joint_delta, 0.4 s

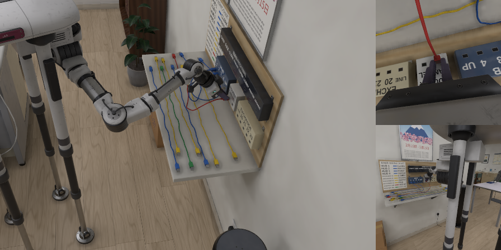R joints 91 71 -73 101 54 -69 28, 759 -410 923, 65 -27 -71, 39 92 1, 14. Torso joints 597. Base. Camera -211 -1331 1988, 47 55 -69, 81 -58 8

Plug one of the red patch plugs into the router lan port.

R490507493481498519501486 B500500500
